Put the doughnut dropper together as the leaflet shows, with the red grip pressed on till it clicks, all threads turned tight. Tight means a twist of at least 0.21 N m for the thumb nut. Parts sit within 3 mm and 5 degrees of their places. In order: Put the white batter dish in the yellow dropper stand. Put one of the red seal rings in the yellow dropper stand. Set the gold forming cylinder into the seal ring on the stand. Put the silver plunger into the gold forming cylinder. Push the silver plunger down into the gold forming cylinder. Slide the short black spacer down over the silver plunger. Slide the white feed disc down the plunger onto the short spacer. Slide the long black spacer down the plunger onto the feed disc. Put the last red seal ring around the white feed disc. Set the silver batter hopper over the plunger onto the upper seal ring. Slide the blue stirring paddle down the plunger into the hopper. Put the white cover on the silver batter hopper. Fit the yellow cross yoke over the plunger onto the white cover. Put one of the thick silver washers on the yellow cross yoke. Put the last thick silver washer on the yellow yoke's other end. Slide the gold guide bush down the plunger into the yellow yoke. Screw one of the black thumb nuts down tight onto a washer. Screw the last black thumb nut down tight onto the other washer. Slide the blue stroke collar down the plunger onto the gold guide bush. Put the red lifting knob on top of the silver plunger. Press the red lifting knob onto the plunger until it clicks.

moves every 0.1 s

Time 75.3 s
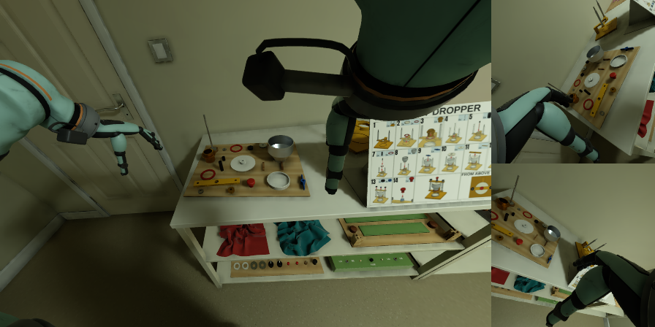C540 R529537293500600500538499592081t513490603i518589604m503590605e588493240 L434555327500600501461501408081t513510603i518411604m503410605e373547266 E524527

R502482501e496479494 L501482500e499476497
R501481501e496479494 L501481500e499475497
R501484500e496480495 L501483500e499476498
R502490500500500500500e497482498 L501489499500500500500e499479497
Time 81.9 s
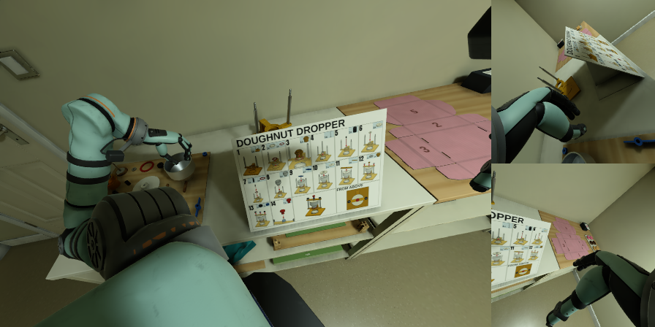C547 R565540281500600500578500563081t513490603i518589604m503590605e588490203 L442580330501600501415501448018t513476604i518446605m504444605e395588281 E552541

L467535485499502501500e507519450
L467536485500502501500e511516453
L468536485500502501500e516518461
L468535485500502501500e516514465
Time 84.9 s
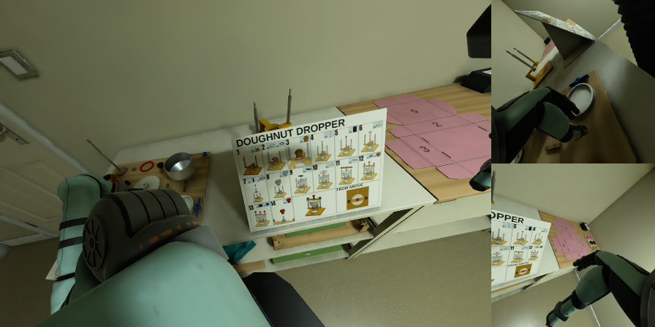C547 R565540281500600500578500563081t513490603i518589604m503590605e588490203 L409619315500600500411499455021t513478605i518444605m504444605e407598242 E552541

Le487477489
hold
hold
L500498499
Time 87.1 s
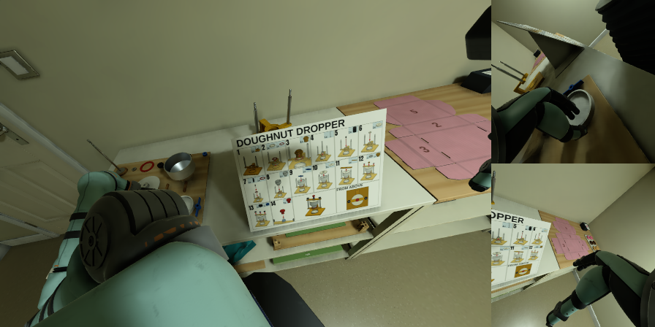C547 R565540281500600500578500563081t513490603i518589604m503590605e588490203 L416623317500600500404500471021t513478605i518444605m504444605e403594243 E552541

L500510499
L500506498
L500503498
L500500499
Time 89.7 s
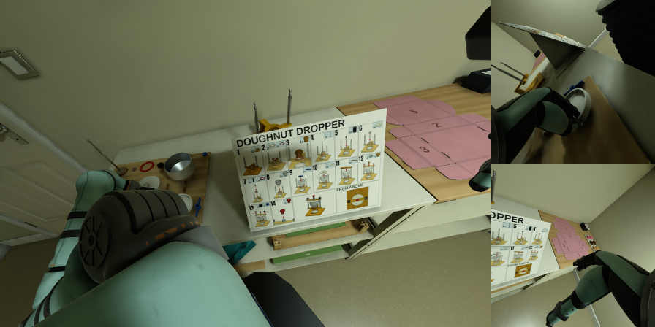C547 R565540281500600500578500563081t513490603i518589604m503590605e588490203 L416621317500600500404500471000t513466604i517455605m503454605e402592243 E552541

Lt501483493m501507496e501502501
hold
hold
hold
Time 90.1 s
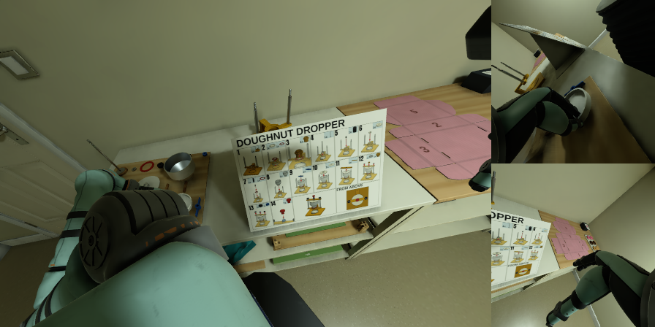C547 R565540281500600500578500563081t513490603i518589604m503590605e588490203 L416621317500600500404500471000t513466604i517455605m504454605e403593243 E552541

hold
L506487502500500498500
L513477507501500497500
L524479514501500497500
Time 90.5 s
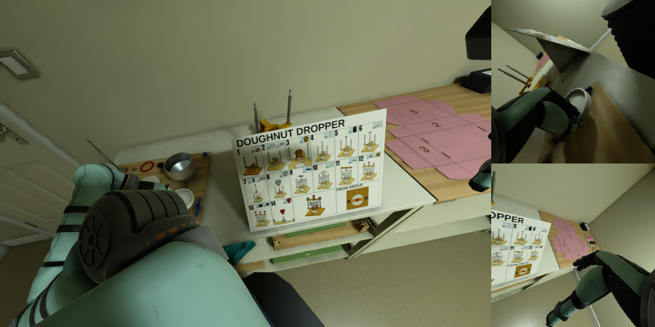C547 R565540281500600500578500563081t513490603i518589604m503590605e588490203 L420615319503600501404503471000t513466604i517455605m504454605e400590245 E552541

L536485522501500496500e496507525
R501499499 L542491526501500496500e501516532
L543496527502500497500
L543499527502500498500
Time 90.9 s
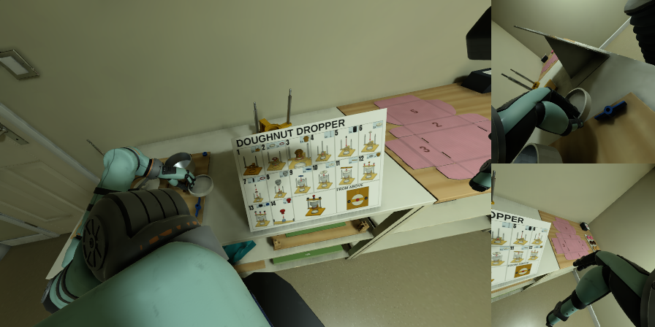C547 R565540281500600500578500563081t513490603i518589604m503590605e588490203 L438612331507600502404507472000t513466604i517455605m504454605e399595258 E552541

L543499527501499497500e509517538
L544499526501498497500e514519539
L544500527501496498500e517518538
L543501527502494498500e520517536
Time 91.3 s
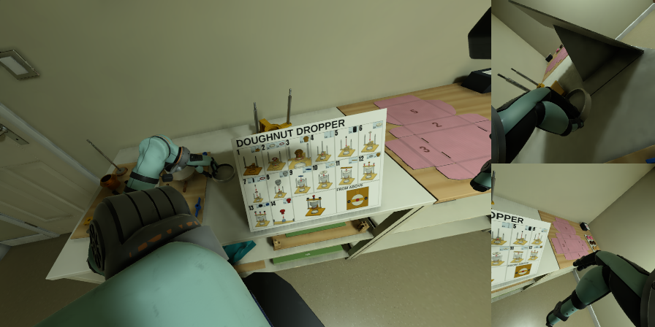C547 R565540281500600500578500563081t513490603i518589604m503590605e588490203 L457613344510599503406510468000t513466604i517455605m504454605e404602275 E552541

L543501527502492498500e524517534
L544502527501491499500e527517534
L544502527501491499500e530516533
L544503526502491498500e532515530
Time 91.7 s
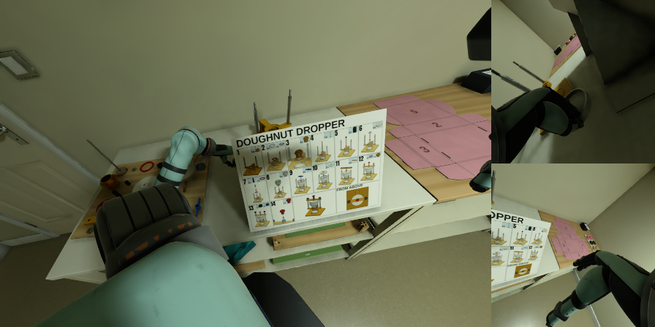C547 R565540281500600500578500563081t513490603i518589604m503590605e588490203 L479615358512599506412513455000t513466604i517455605m504454605e418610294 E552541

L545503525502490498500e535514528
L546503523501490499500e539513526
L546503520502489500500e541512523
L544504517502489500500e541511518
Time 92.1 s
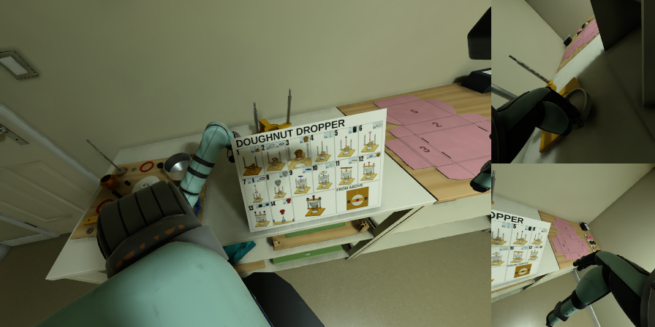C547 R565540281500600500578500563081t513490603i518589604m503590605e587490202 L496617367511599508419514443000t513466604i517455605m504454605e430613302 E552541

L541504514502490500500e539509514
L499498499500500500500
hold
hold
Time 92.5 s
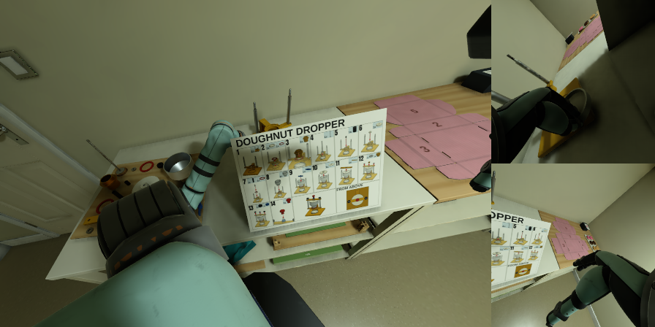C547 R565539281500600500578500563081t513490603i518589604m503590605e587490202 L498617368511599508420514442000t513466604i517455605m504454605e434614304 E552541

hold
hold
hold
Le488492504
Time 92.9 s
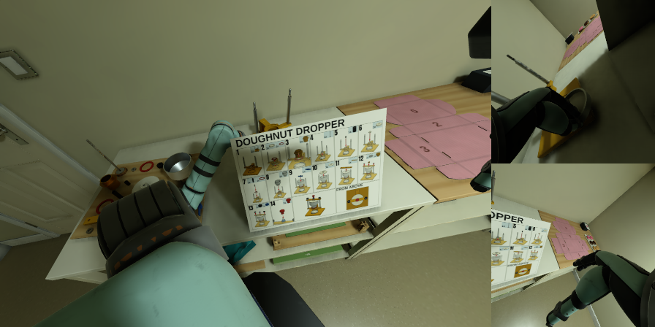C547 R565540281500600500578500563081t513490603i518589604m503590605e587490202 L498617368511599508420514442000t513466604i517455605m504454605e434614304 E552541

Le472479510
Le465471514
Le466466515
Le470463516
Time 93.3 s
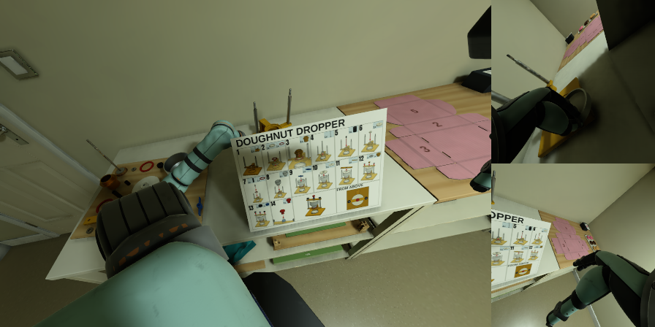C547 R565539281500600500578500563081t513490603i518589604m503590605e587490202 L498617368510599509420513442000t513466604i517455605m504454605e420602310 E552541

Le475462515
Le485474510
hold
hold
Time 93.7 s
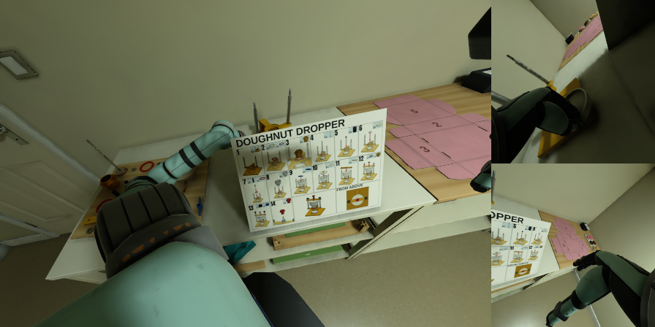C547 R565540281500600500578500563081t513490603i518589604m503590605e587490202 L498617368511599508420514442000t513466604i517455605m504454605e413591314 E552541

L502498500
L512500503501497500500
L522502507501494500500
L524502508500494499500
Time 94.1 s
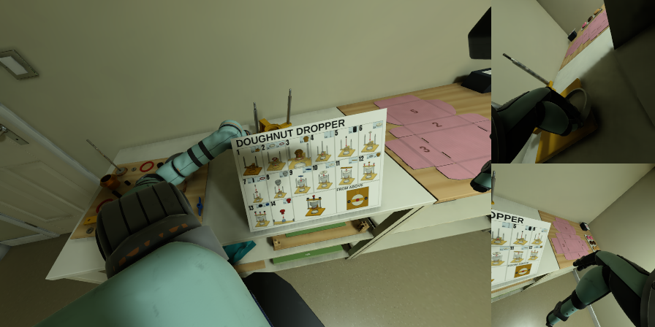C547 R565540281500600500578500563081t513490603i518589604m503590605e587490202 L505618370510599509423514438000t513466604i517455605m504454605e418593317 E552541

L520501506500495499500
L513500503501496500500
L507499501
L503499499
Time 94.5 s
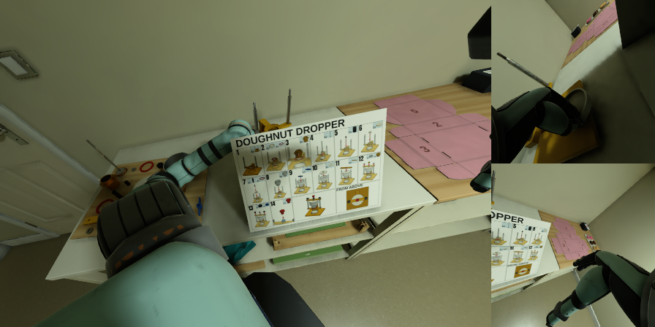C547 R565540281500600500578500563081t513490603i518589604m503590605e587490202 L510619372510599510426514434000t513466604i517455605m504454605e424595320 E552541

hold
L500498499
hold
hold
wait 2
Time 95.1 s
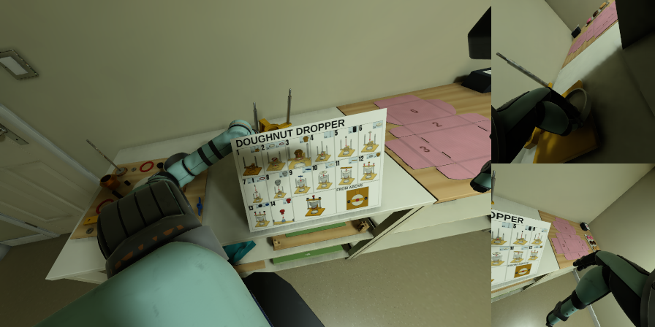C547 R565540281500600500578500563081t513490603i518589604m503590605e587490202 L510619372510599510426514434000t513466604i517455605m504454605e424596320 E552541

L498502505
L497506512
L498507511
L499505507
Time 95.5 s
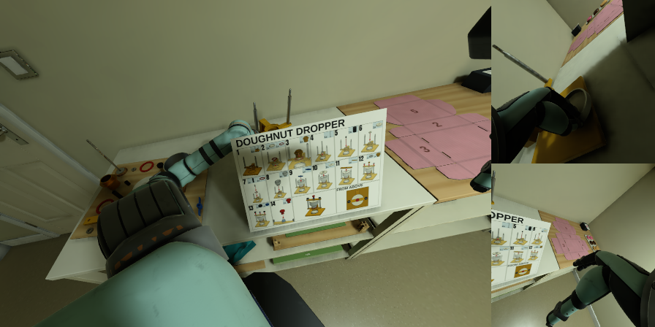C547 R565540281500600500578500563081t513490603i518589604m503590605e587490202 L509622377510599510426514434000t513466604i517455605m504454605e425596321 E552541

L499503504t501484493m500508496
L500502501
L500500500
hold
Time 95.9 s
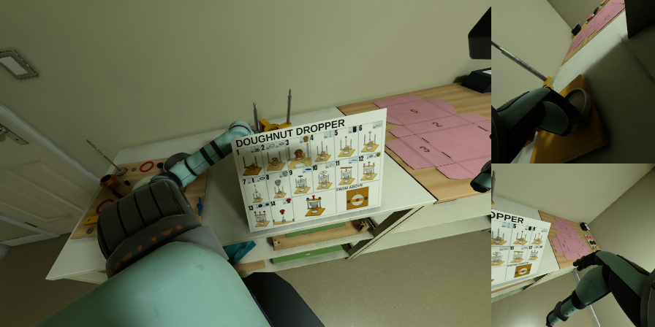C547 R565540281500600500578500563081t513490603i518589604m503590605e587490202 L509624378510599510426514434000t513466604i517455605m503455605e425597321 E552541

hold
hold
Lt500492497i500506498m501504498
Lt500499500i500501500m500501500
Lt500501500i500499500m500499500
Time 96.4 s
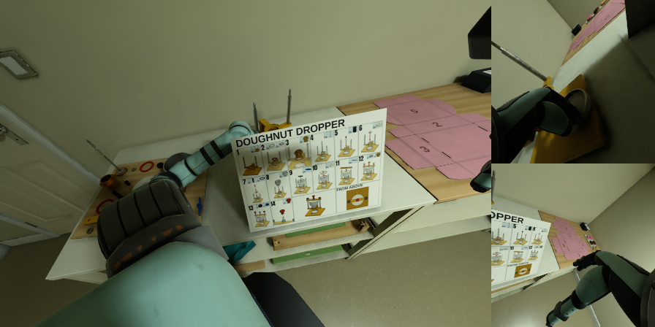C547 R565540281500600500578500563081t513490603i518589604m503590605e587490202 L509624378510599510426514434001t513468604i518454605m503454605e425597321 E552541

Lt500501500i500498500m500498500
Lt500502499i500498499m500497499
Lt500502500i500497500m500497500
Lt500509500i500492500m500492500
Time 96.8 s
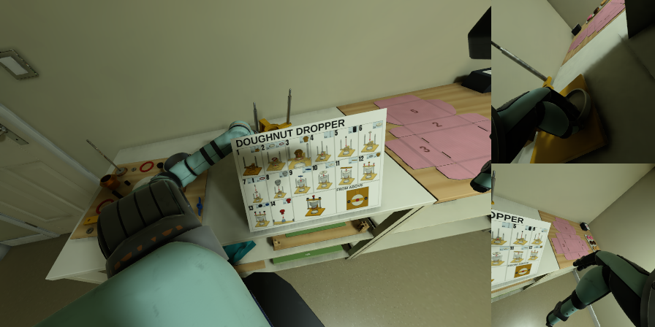C547 R565540281500600500578500563081t513490603i518589604m503590605e587490202 L509624378510599510426514434006t513470604i518451605m503451605e425597321 E552541

Lt500514500i500486500m500487500
Lt500518500i500483500m500483500
Lt500515500i500485500m501485500
hold
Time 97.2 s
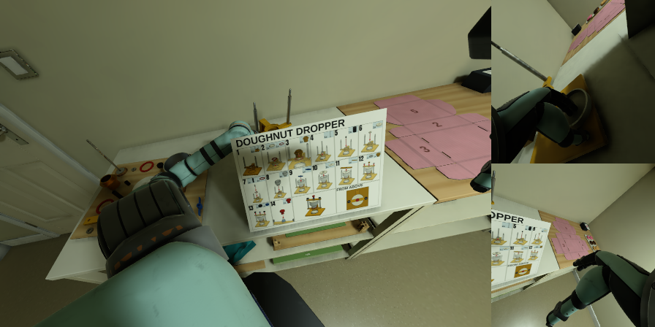C547 R565540281500600500578500563081t513490603i518589604m503590605e587490202 L509624378510599510426514434042t513488604i518433605m503433605e425597321 E552541

Lt500505500
hold
hold
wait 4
L499495498
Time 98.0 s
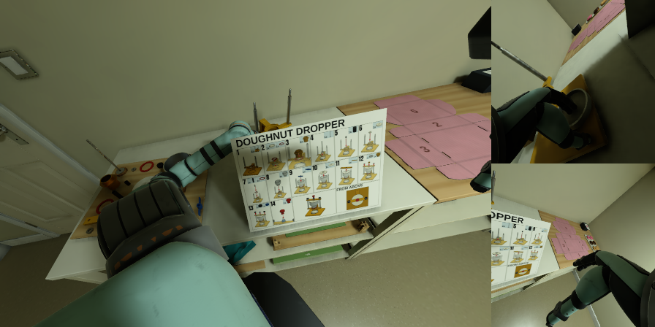C547 R565540281500600500578500563081t513490603i518589604m503590605e587490202 L509624378510599510426514434048t513491604i518431605m504430605e425597321 E552541

L497489496500500499500
L498487495501501499500
L501490494502502501500
L506493492502505504500
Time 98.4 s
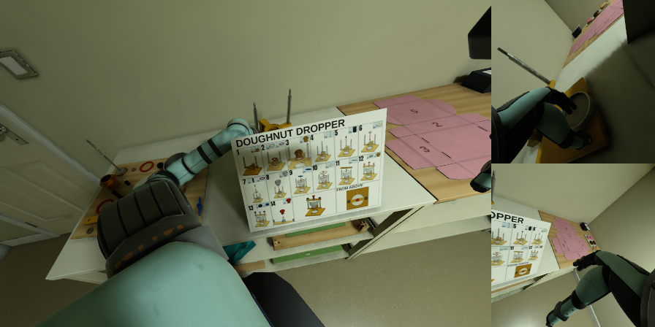C547 R565540281500600500578500563081t513490603i518589604m503590605e587490202 L509620376510599512425516436048t513491604i518431605m504430605e424595321 E552541

L512496490503509507500
L516497489505512509500
L517497490505513510500e515495514
L517498492506513510500
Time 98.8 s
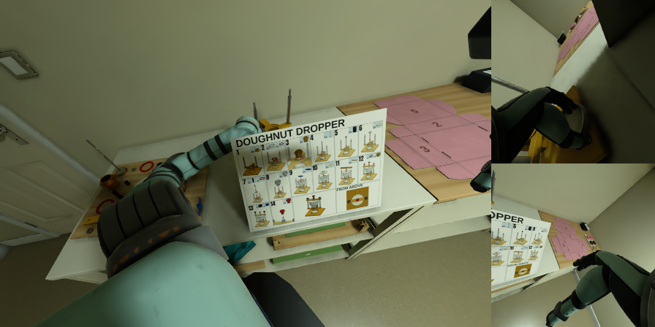C547 R565540281500600500578500563081t513490603i518589604m503590605e587490202 L515619373500599517414508450048t513491604i518431605m504430605e428592326 E552541

L516499494507513509500
L513499496506512508500
L509500498505510506500
L506505500503507504500
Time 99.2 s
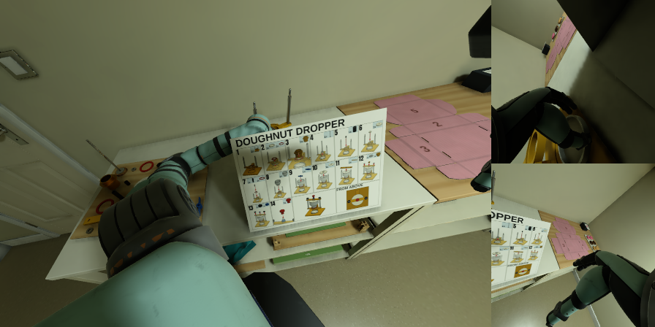C547 R565539280500600500578500563081t513490603i518589604m503590605e587490202 L520619372491596527406501466048t513491604i518431605m504430605e433590331 E552541

L504510502
L502510505
L500504510
L499500513
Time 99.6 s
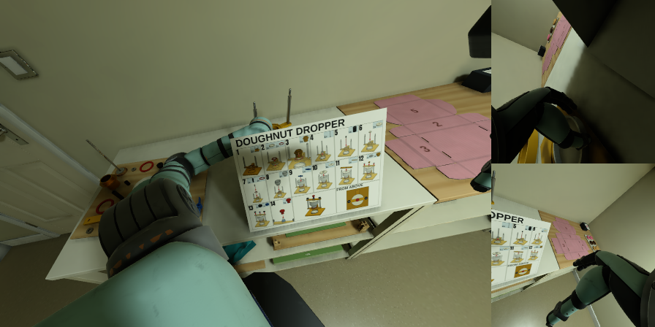C547 R565539280500600500578500563081t513490603i518589604m503590605e587490202 L521624375491596528405500469048t513491604i518431605m504430605e435591331 E552541

L499498514
L500497514
L500498513
L499498513501500500500
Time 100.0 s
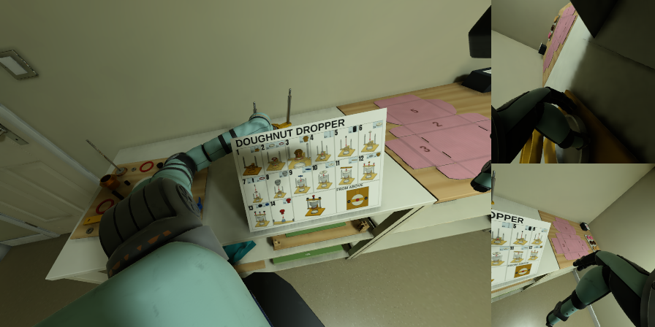C547 R565539280500600500578500563081t513490603i518589604m503590605e587490202 L521624381491596528405500469048t513491604i518431605m504430605e437590332 E552541

L499498513
L500498511
L500498507
L500498504
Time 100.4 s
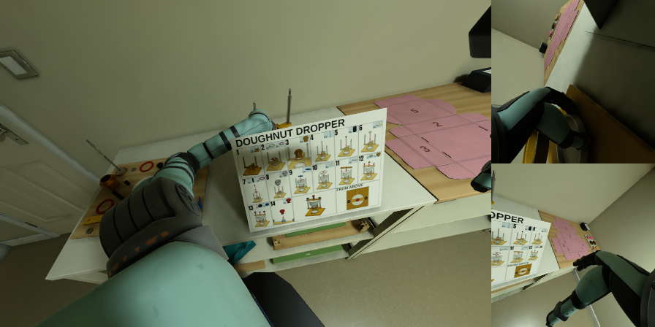C547 R565539280500600500578500563081t513490603i518589604m503590605e587490202 L521624387491596528405500469048t513491604i518431605m504430605e439589333 E552541

hold
hold
hold
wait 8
L500498500
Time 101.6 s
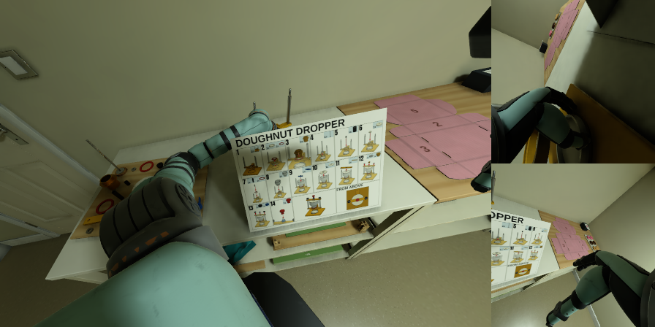C547 R565539280500600500578500563081t513490603i518589604m503590605e587490202 L521624387491595528405500469048t513491604i518431605m504430605e439589334 E552541

hold
hold
hold
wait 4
L503494492m500501500
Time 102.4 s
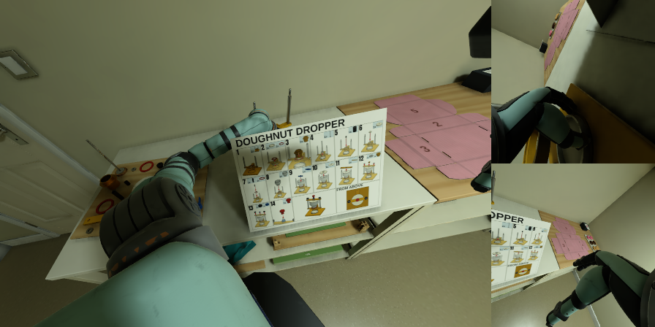C547 R565539280500600500578500563081t513490603i518589604m503590605e587490202 L521624388491595528405500469048t513491604i518431605m504430605e440589334 E552541

L506491487
L505492487
L504494490
L503495493
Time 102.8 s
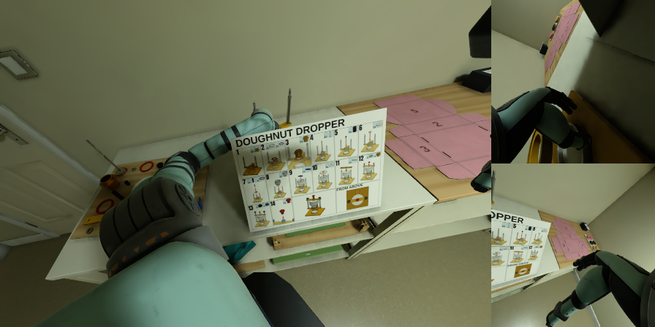C547 R565539280500600500578500563081t513490603i518589604m503590605e587490202 L523621383491595528405500469047t513491604i518431605m504431605e440589334 E552541

L502496495
hold
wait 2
Li500499500
Lt500504501i499494501m500508498
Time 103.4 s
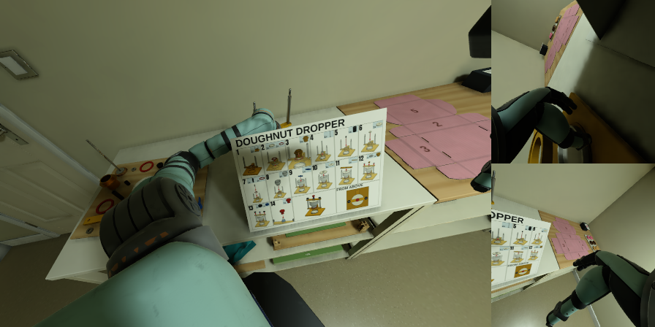C547 R565539280500600500578500563081t513490603i518589604m503590605e587490202 L524621382491595528405500469048t513491604i518430605m504431605e440589334 E552541

Lt500511501i497490501m500525483
Lt500517499i496484499m501530467
Lt500515498i496486498m502522465
Lm501509474
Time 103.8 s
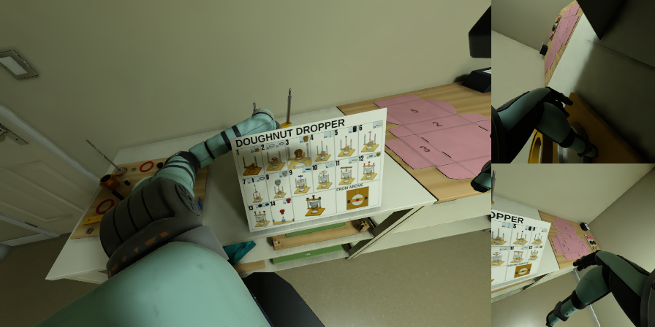C547 R565539280500600500578500563081t513490603i518589604m503590605e587490202 L524621382491595528405500469057t512508604i513413604m505462571e440589334 E552541

hold
hold
hold
L488493493t500492500i500505502e489499496
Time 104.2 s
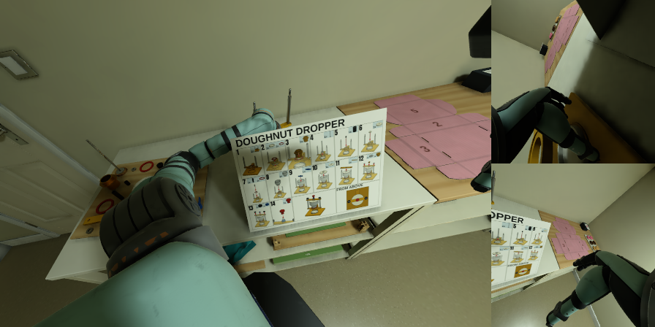C547 R565539280500600500578500563081t513490603i518589604m503590605e587490202 L522620381491595528405500469058t512508603i513412604m505464563e437589333 E552541

L474489488t500487496i500510499e475495492
L462486486500498500500t500484489i500511496
L454484487500495499500t500487487i500511489
L451484491499490499500t501489491i500511488
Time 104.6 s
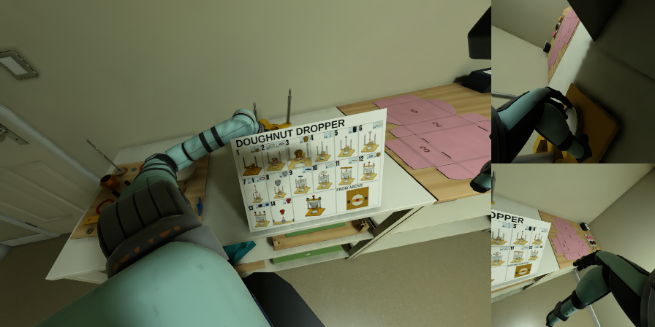C547 R565540280500600500578500563081t513490603i518589604m503590605e587490202 L506615377491596528407501464034t513492593i513427598m505464563e425584329 E552541

L450484495498485499500t501489495i500510491e464488480
L449485498498482498500t501490498i501510496
L448486500499481498500t501490499i501509499
L447486501499482498500t500498500i501505500
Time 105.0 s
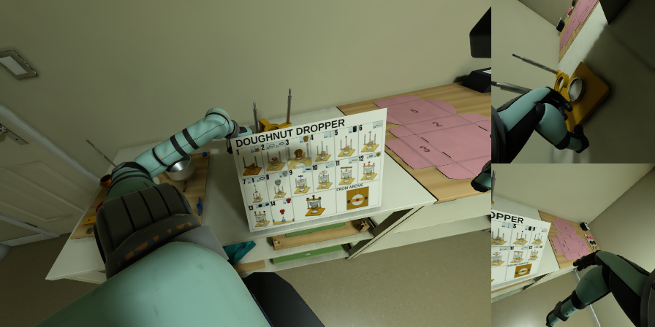C547 R565539281500600500578500563081t513490603i518589604m503590605e587490202 L484609376488597523420504441016t514480590i514439592m505464563e409580318 E552541

L447486502498482498500t501496500i501505500
L447486502498481499500t500501500i500501499e480499474
L447486502499481499500t500501499i501506498m501500498
L447486501499481498500t500501500i500503500m500500499
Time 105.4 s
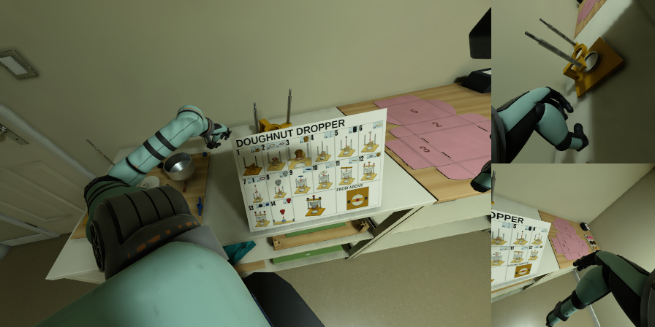C547 R565540281500600500578500563081t513490603i518589604m503590605e588490202 L461604377486598516439504421014t514480590i515443590m505464562e400579306 E552541

L447485501498482498500i500501500
L447485502498482499500t500494499i500504499m500500499
L446487502499481499500t500498500i500500501m500500501
L446490501499481498500t500496499i500504499m500499500
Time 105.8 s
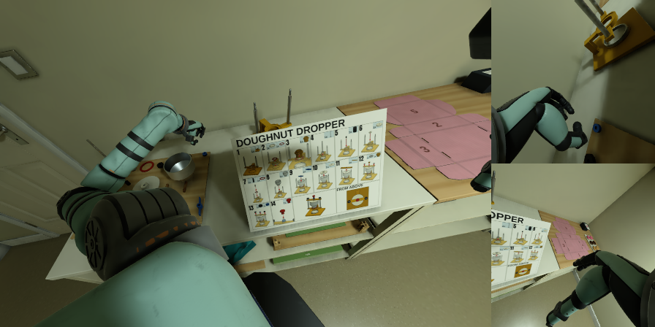C547 R565540281500600500578500563081t513490603i518589604m503590605e588490202 L437598377486598510463504407009t514477590i515445591m505464562e394576296 E552541

L447494500499481498500t500500501i500499501m500500501
L450499500499481498500e496504484
L453504499500481497500m500500501
L455509498500481497500t500501500
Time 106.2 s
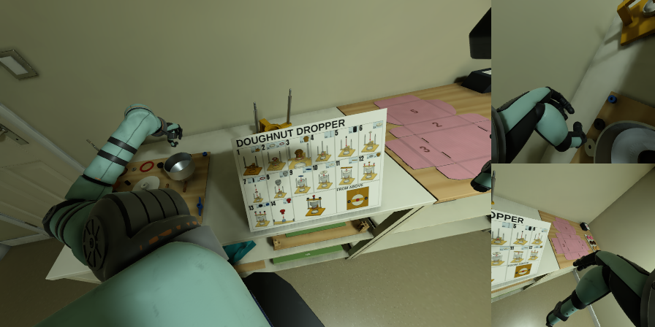C547 R565540281500600500578500563081t513490603i518589604m503590605e588490202 L416599377489599505490504401009t514476591i515445592m505464562e391577288 E552541

L457513498500482497500
L458516498500482496500
L459517497501482496500
L460518496501481497500
